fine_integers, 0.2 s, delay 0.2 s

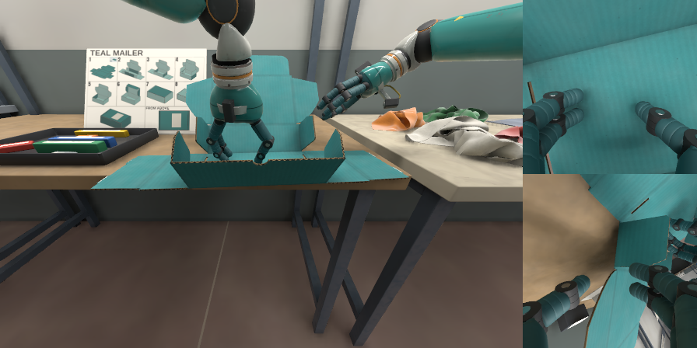R 660 -169 894, 6 79 -61, -81 39 44, 40, tips 0 -29 145, 12 28 147, -12 28 147. L 536 41 822, 30 -1 -95, -20 -98 -5, 53, tips 0 35 145, 12 -35 146, -12 -35 147. Base. Head 0 28. Camera 188 0 963, 88 0 -47, 0 -100 0
65987,-16854,89442,-10959,22206,10526,4013,0,-2934,14528,1152,2771,14663,-1152,2806,14667,53619,4108,82169,-30679,3214,-4727,5312,0,3523,14513,1152,-3507,14650,-1151,-3492,14655,0,0,0,-2,4896

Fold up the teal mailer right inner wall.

63872,-20853,85805,-15081,21111,8628,4016,0,-2954,14587,1152,2803,14670,-1152,2837,14673,53463,4134,80602,-30655,3234,-4542,7012,0,4873,14609,1152,-3475,14654,-1152,-4059,14842,-2,4,2,-9,4895
